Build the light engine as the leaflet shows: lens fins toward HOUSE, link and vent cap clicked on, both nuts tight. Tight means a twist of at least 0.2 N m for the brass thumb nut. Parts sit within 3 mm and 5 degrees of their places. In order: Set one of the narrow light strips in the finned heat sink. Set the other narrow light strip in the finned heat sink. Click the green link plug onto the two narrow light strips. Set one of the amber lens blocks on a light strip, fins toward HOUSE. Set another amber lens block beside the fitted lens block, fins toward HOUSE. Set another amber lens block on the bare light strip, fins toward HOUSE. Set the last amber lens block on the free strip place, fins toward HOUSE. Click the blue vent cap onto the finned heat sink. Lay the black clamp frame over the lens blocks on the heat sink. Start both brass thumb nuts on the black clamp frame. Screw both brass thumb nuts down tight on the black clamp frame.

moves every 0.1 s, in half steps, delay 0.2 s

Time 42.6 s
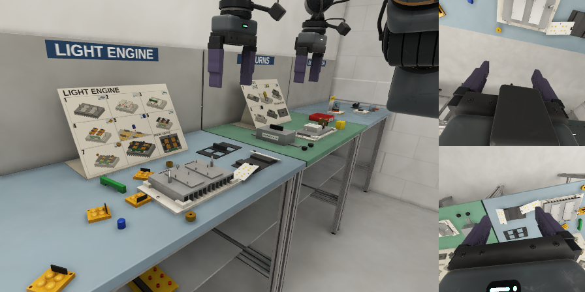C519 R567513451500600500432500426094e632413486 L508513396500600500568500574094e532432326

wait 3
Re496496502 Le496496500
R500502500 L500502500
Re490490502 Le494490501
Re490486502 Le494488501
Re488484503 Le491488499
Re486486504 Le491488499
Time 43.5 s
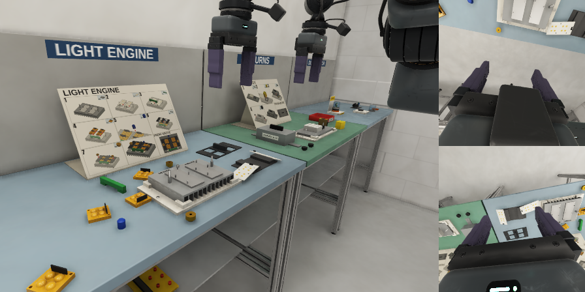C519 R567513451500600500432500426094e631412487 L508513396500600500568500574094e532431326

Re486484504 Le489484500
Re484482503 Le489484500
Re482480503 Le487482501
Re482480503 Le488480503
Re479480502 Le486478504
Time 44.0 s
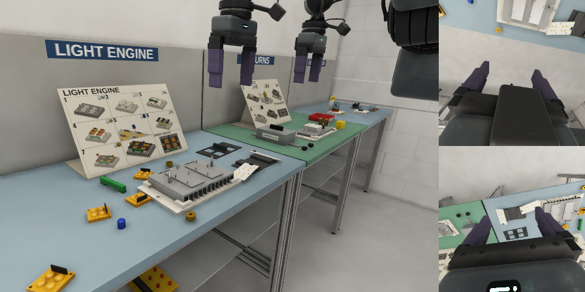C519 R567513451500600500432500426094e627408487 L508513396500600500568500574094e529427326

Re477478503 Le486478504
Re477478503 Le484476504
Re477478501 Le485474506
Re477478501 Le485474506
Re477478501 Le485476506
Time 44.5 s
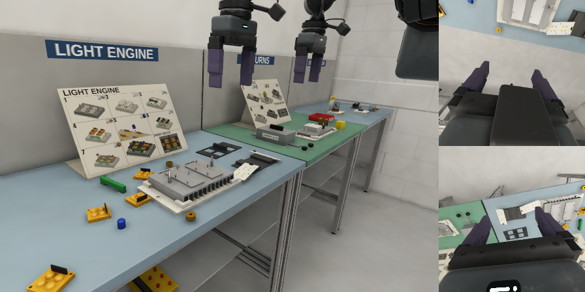C519 R567513451500600500432500426094e621402488 L508513396500600500568500574094e525421327

Re477480501 Le485474506
Re477480501 Le486474508
Re476482499 Le484474509
Re476482499 Le485474511
Re478482499 Le485474511
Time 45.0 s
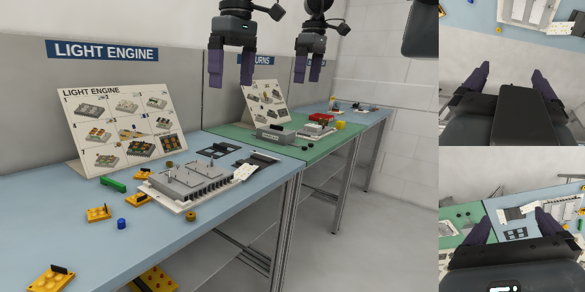C519 R567514451500600500432500426094e615396488 L508514396500600500568500574094e521413329

Re478484499 Le485476511
Re478484499 Le485476511
Re478484499 Le486474513
Re478484499 Le486474513
Re478484499 Le487474514
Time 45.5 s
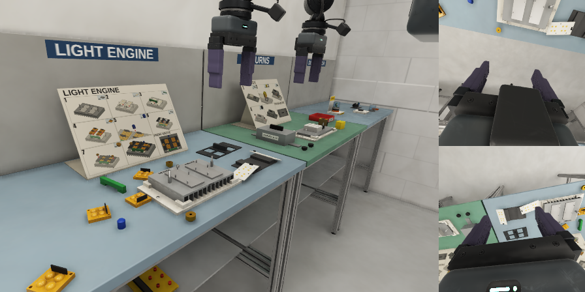C519 R567514451500600500432500426094e608391488 L508514396500600500568500574094e516406333

Re480486498 Le487474514
Re481486497 Le487476514
Re481488497 Le487478514
Re482488499 Le487478514
Re482488499 Le487478514
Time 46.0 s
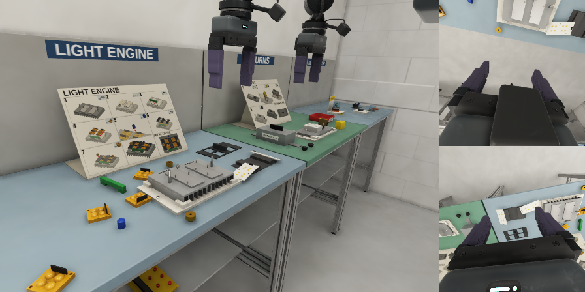C519 R567514451500600500432500426094e602387487 L508514396500600500568500574094e512399337

R500498500e486490497 L500498500e488482514
Re488492498 Le491486510
Re491494499 Le494488507
Re493494499 Le494490507
Re493494499 Le496492506
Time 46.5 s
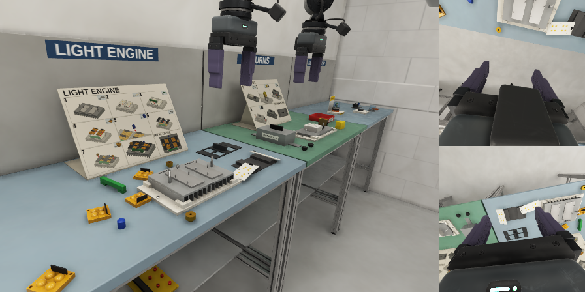C519 R567513451500600500432500426094e598384487 L508514396500600500568500574094e509394341

L500498500
Re497496499 Le497494503
hold
hold
hold
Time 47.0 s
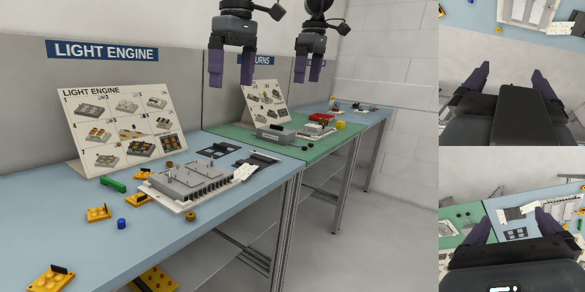C519 R567513451500600500433500426094e596383486 L508513396500600500568500574094e508392343

hold
hold
B502502500
B507507500
B513514500
B519522500
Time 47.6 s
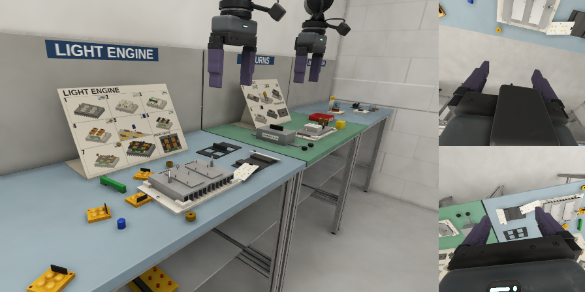C519 R567513451500600500433500426094e595383486 L508514396500600500568500574094e507391343

B524528500
B529533500
B534537500
B538541500
B541545500
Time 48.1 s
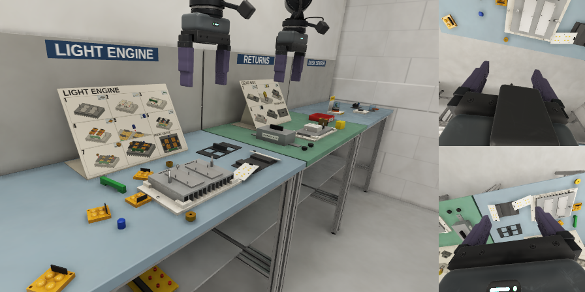C519 R550513449500600500432500426094e578383484 L491514394500600500568500574094e490391341

B543548500
B544549500
B545550500
B545550500
B544549500
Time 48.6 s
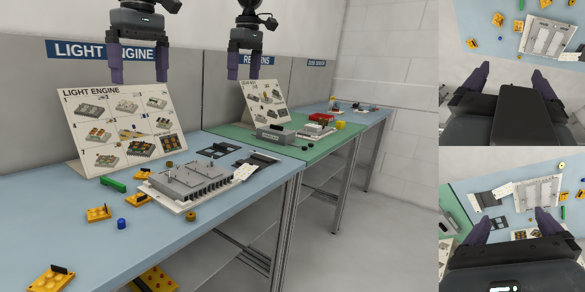C519 R516513446500600500432500426094e544383481 L456513391500600500568500574094e456391338

B542547500
B539543500
B536540500
B532536500
B528531500
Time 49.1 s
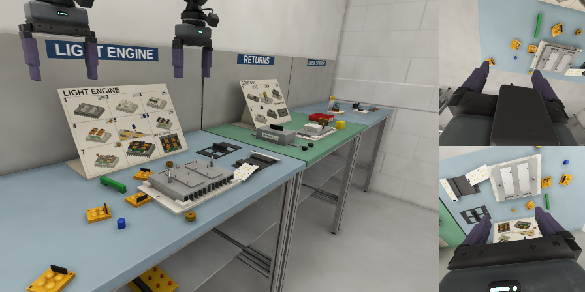C519 R480513442500600500432500426094e508383478 L420513387500600500568500574094e420391335

B523525500
B517519500
B511512500
B505506500
hold
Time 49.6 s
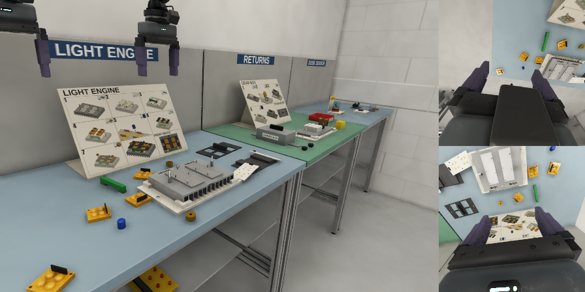C519 R457513440500600500432500426094e485383475 L398513385500600500568500574094e397391332

hold
hold
hold
R512512503500512500476e500518522 L508508477500500500460
R527524506500528500500e501544548 L518518451500498500460
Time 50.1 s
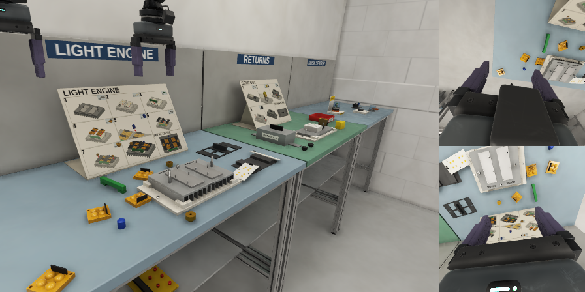C519 R456513440500600500432500426094e485383475 L397513385500600500568500574094e397391332

R540538507500546500500e504574570 L531526424500498500460
R543548510500562500500e509592577 L535532404500496500500
R543548510499566498500e512580558 L542540404e541536408
R539544510500566500500e509558537 L544542414500498500460e528492460
R535542511500570500500e510550528 L541554428498496501468e516508476
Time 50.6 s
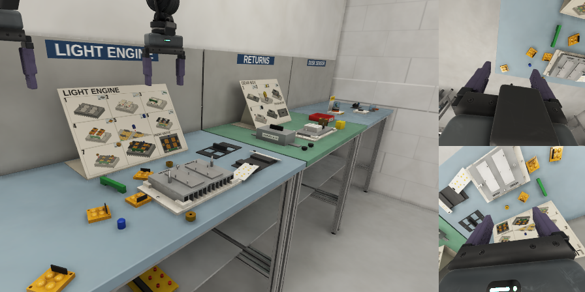C519 R464521442500600500412500453077e486398489 L403519369500600500566500575080e402399314

R536544508498576501500 L549576447498494501500e511560465
R534540507500570500500 L547578482500494500500e516600456
R525528507500554500500 L529558516500496500500e537628443
R518522506500544500500 L514544533498496501500
R518520506500540500500 L512540538498496501500e558650467
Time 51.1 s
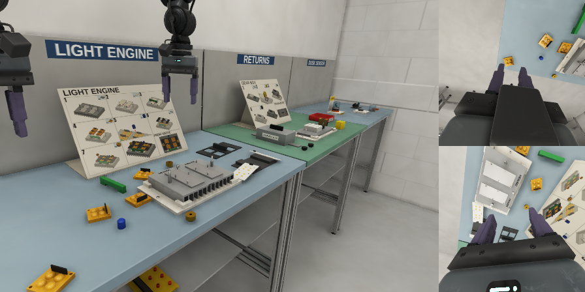C519 R474533444500600499402500519070e489413498 L415536354500600500563500578033e408411303

R521524504500546500500 L513544551500496500500e548642499
R522530506498560501500 L511550571500496500500e541648530
R527534508498570501500 L514554588500496500500e533646558
R532536508501578502500e539570531 L515558600500496500500e513620581
R534538507501582502500e549578533 L512562604498494501500e500596596
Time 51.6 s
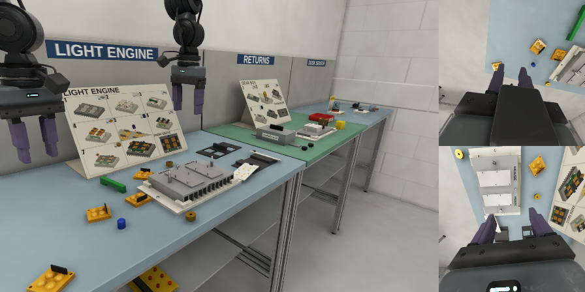C519 R480540446499600498422500563070e493423503 L419549367500600500560500580033e422452298

R535538511500584500500 L511562606499494503500e495576600
R533538510500586500500 L512564606501494502500e503570599
R534538507501586502500 L512564604e516564598
R536538508501586502500 L513562603500496500500
R538538512501586502500 L513560603
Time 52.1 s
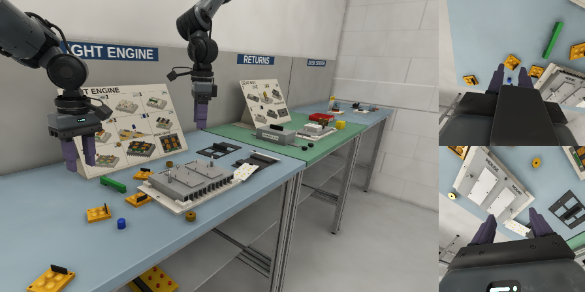C519 R489551448498600500490500600070e504441510 L422566396500600500556500583033e424479324

R538538512501586502500 L511556593
R539536510500584500500 L509540566e521524560
R539536510500584500500 L504524540
R541536509501584502500 L501512517
R544536512501582502500e560536507 L499504507502498499500
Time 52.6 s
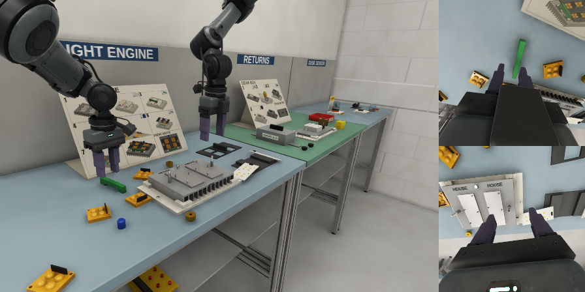C519 R500561451498600502567499574070e518455513 L426582422500600499555500584033e430490349

R547536513500582500500e561530506
R551536513500580500500 L500500500
R557536512502578499500
R560534513502576499500
R561532515500568500500 L500500500
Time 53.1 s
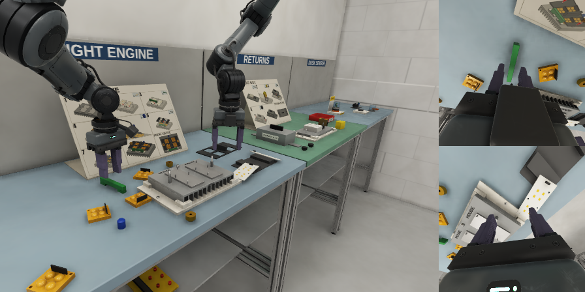C519 R512572454500600504600500503070e536465515 L426583424500600500554500584033e430491351

R559530516501556502500e565502505
R541528511501532502500
R519524503500510500500
R507516501
R503508501500500500500
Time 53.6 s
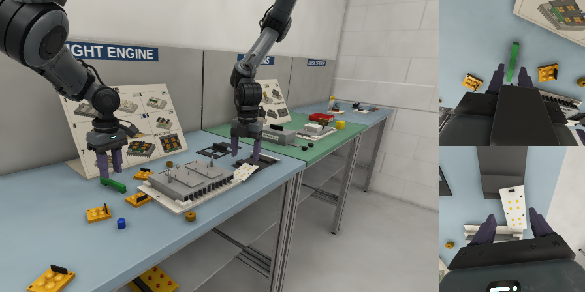C519 R528580458503600504586500449070e554468516 L426584424501600500554500584033e430491351

hold
hold
hold
R502520499
R504540498
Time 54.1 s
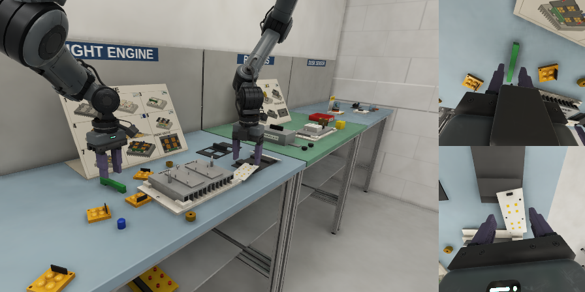C519 R529583458503600504586500448070e555469515 L426583424500600500554500584033e430491351

R504540498
R502530499498500501460
R500516500500500500460
R500506500500500500460
R500500500
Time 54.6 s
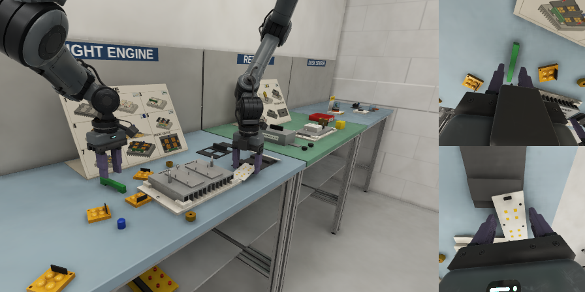C519 R530591458503600504586500448070e554472512 L426583424500600500554500584033e430491351

hold
R500500500500500500460
R500496500500500500490
R500474500500500500490
R497450499500502500490e505480517
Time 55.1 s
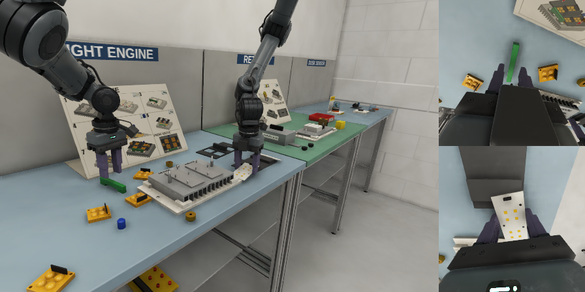C519 R529591458503600504586500448055e553473512 L426583424500600500554500584033e430491351

R482428488500512500500e502482514
R466418471500526500500e496496502
R450432460500544500500e482518484
R438454452498560501500e467538468
R436470447498570501500e459546459
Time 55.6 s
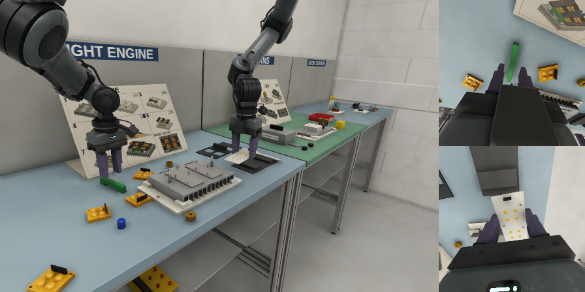C519 R524574454503600503577500436055e555469515 L426583424500600500554500584033e430491351

R437478449500574500500e458544453
R438486451501578502500e458542448
R438492451499578503500e455536452
R437496449499578503500e433518459
R435500449501578502500e423506461
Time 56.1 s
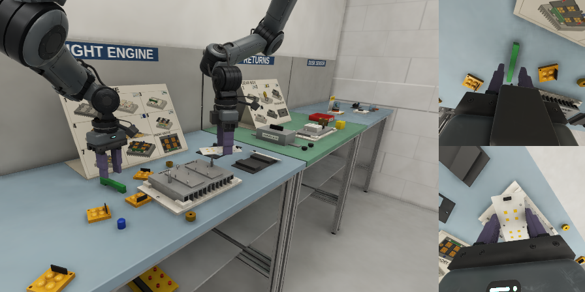C519 R507568440502600500518500402055e544480504 L426584424500600500554500584033e430491351

R433504450501574502500e439514450
R435512449501572502500e459526439
R437526449501566502500e477534431
R441538453501554502500e487530434
R464540472501532502500e493518457
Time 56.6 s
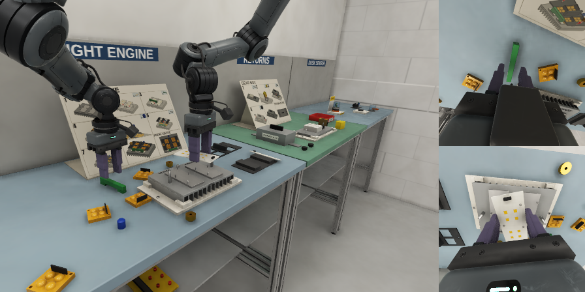C519 R489570426501600500449500414055e528486490 L426584424500600500554500584033e430491351

R485536489e507512482
R496524500e516512491
R498510501e516508496
R500504500e514508496
Re513506495
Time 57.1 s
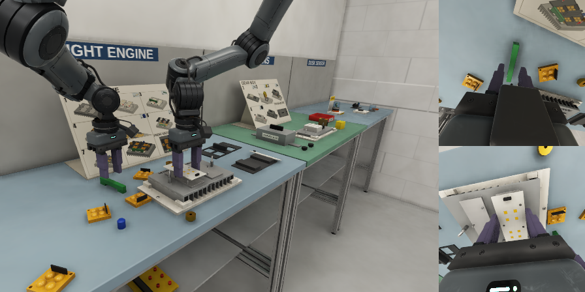C519 R482578420500600500433500426055e527491478 L426584424500600500554500584033e430491351

R500500500500502500500
R500500500
hold
hold
R500504500
R500508500503500501500
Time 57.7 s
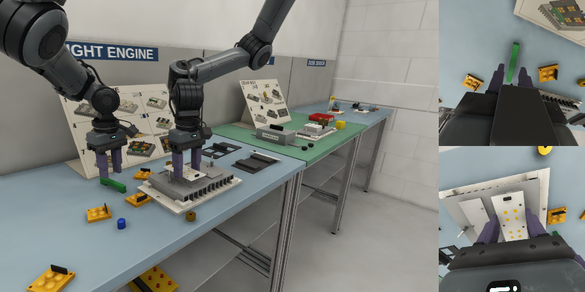C519 R482579420500600500432500426055e530493477 L426583424500600500554500584033e430491351

R500508500
R502508499
R500508500
R500508500
R499510498
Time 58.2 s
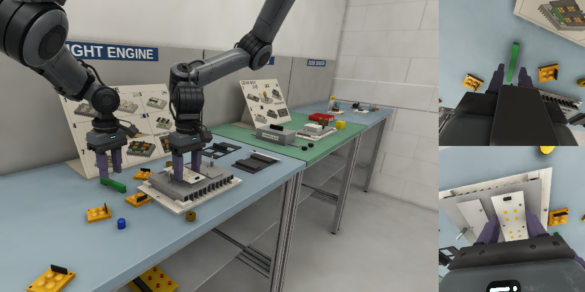C519 R482581420500600501432501426055e530493477 L426583424500600500554500584033e430491351

R500512500
R500508500
hold
hold
R500502500500500500510
R500502500500500500506
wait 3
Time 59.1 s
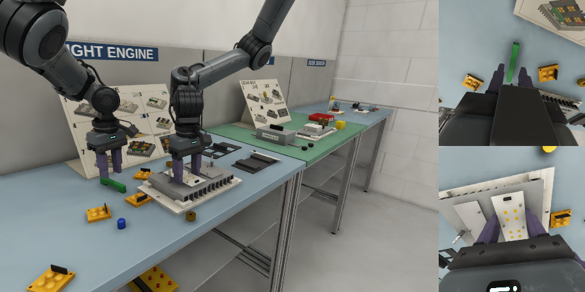C519 R482583420500600501432501426055e530493477 L426583424500600500554500584033e430491351

hold
R500488500
R503464501
R517450523500500500509
R538452558
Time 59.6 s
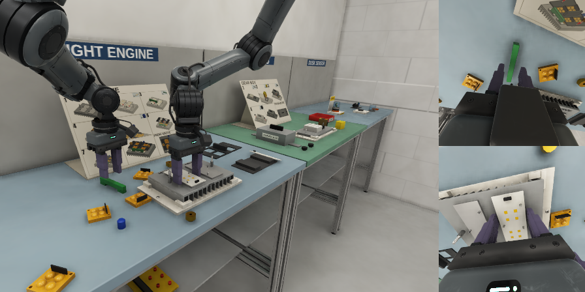C519 R482582420500600501432501426061e530493477 L426583424500600500554500584033e430491351

R558464586
R568480599
R570492603
R570498603
R569502601
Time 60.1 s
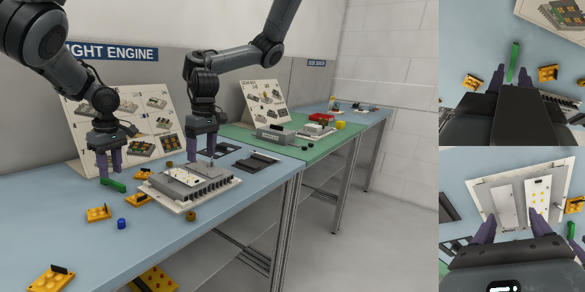C519 R493571437499600501432500426070e544490490 L426583424500600500554500584033e430491351

R571506600498500501500
R569508601e587434556
R569510601e579432547
R567512602
R571514600
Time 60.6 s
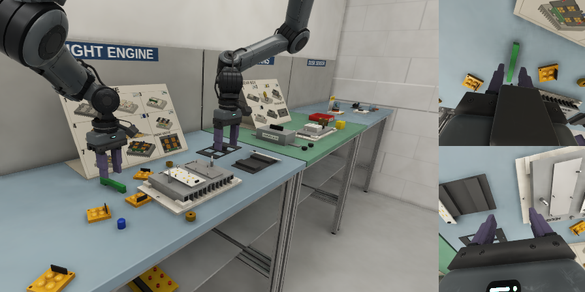C519 R514572468499600500432500426070e574472511 L426584424501600500554500584033e430491351

R568516599
R568520599498500501500
R565524596
R560528590
R546532567e508486503
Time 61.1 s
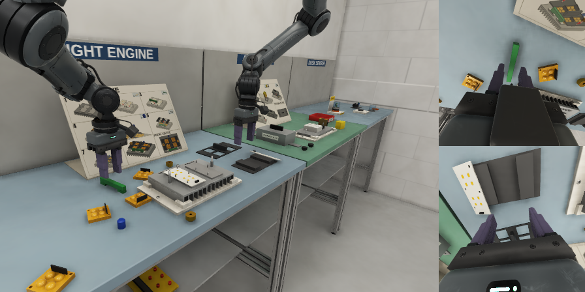C519 R531577493499600499432499426070e588459515 L426583424500600500554500584033e430491351

R527532538
R510522518
R503510503
hold
R500500500
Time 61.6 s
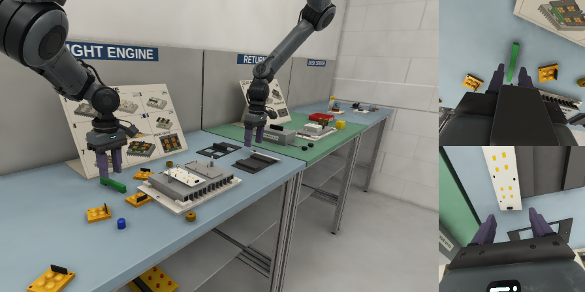C519 R542584509499600499432499426070e591456515 L426583424500600500554500584033e430491351

hold
hold
R504522498
R505544496501498497500
R504546494
R502534499
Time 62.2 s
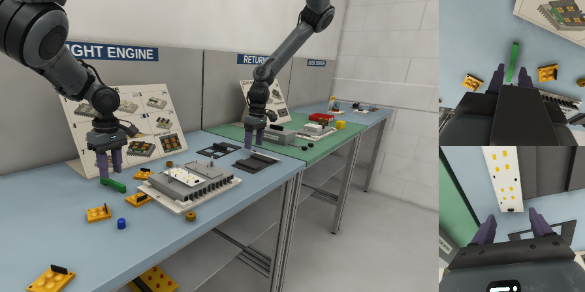C519 R543588509499600499432499426070e590457515 L426583424500600500554500584033e430491351

R501518502
hold
R500500500
R500500500500502500480
R500500500
hold
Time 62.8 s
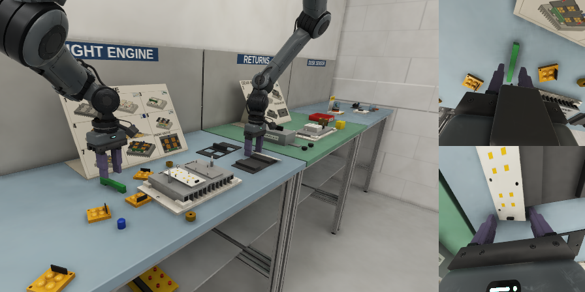C519 R543594509500600500433500426070e587463513 L426583424500600500554500584033e430491351

hold
hold
hold
R503500501
R511500511500498500495
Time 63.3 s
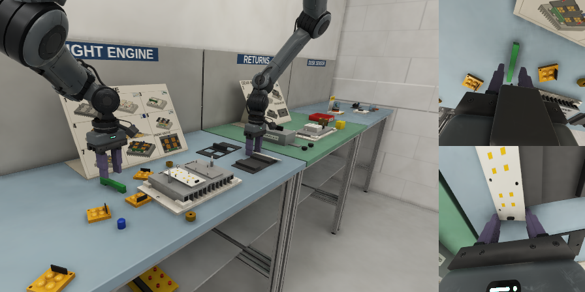C519 R543594509500600500432500426053e587463513 L426583424500600500554500584033e430491351

R519498520
R524498527
R525500528
R524502527
R521506519500500500515
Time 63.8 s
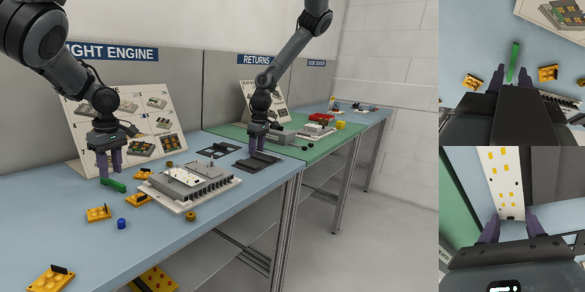C519 R547594513500600500433500426050e589461513 L426583424500600500554500584033e430491351

R514506512
hold
hold
hold
R500504500
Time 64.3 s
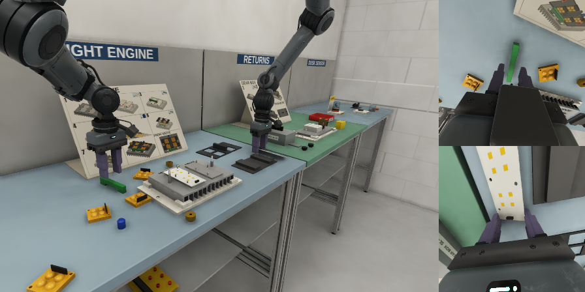C519 R550594517501600500433500426050e590460513 L426583424500600500554500584033e430491351

R501500497
R515494485
R529492470
R534496464
R532500467
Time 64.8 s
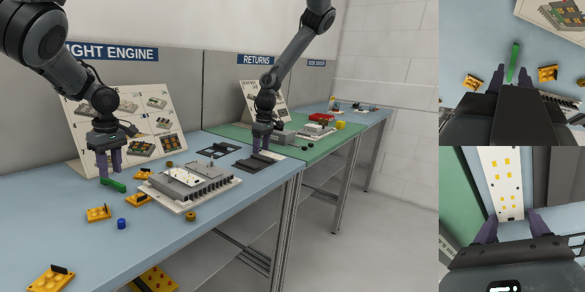C519 R553594515501600500433500426065e591459513 L426583424500600500554500584033e430491351

R520500481
hold
hold
R501504502501504502500
R503508503501508502460
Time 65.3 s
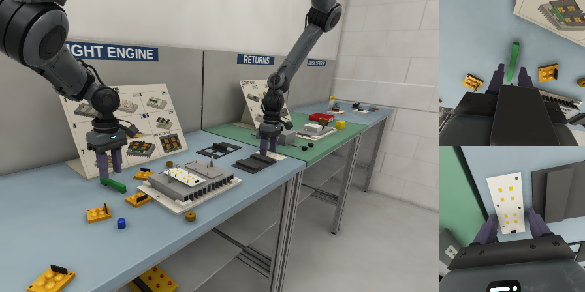C519 R558593509500600500433500426065e596457512 L426583424500600500554500584033e430491351

R503506501500504500460
R501502502500502500460
hold
hold
R500500500500498500460
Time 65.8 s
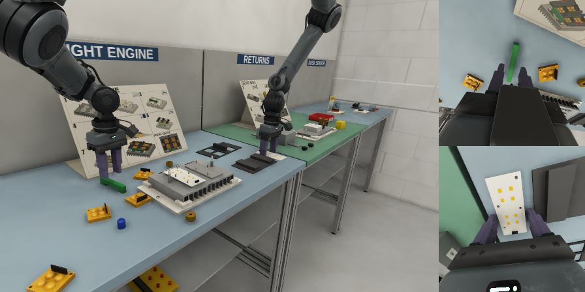C519 R559594510500600500430500429064e596458511 L426583424500600500554500584033e430491351

R499496498500498500490
R495476493500498500490e502482510
R487456486500494500490
R469448468500474500500
R453452446499452498500
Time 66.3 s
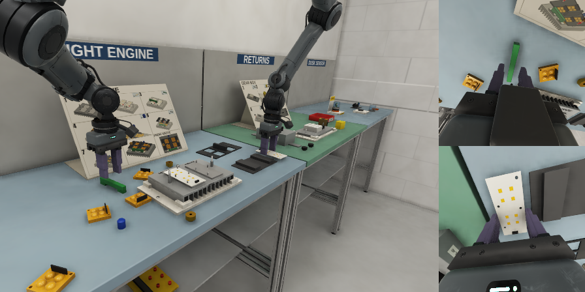C519 R558591509500600500432500427055e596456512 L426583424500600500554500584033e430491351

R445460437499436498500
R447466438500428500500
R450472439500426500500
R451476441500424500500
R450480443500422500500e463520509
